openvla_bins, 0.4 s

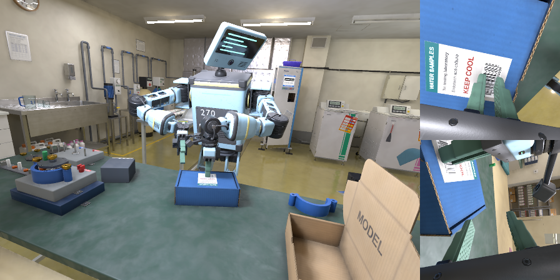R -117 68 864, 14 56 -82, 10 -83 -55, 50. L -10 139 847, -6 96 27, -2 -27 96, 14. Base. Camera 449, 6 -96 -27

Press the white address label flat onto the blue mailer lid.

128 128 128 128 128 128 116 145 96 119 128 127 131 73 128 128 128
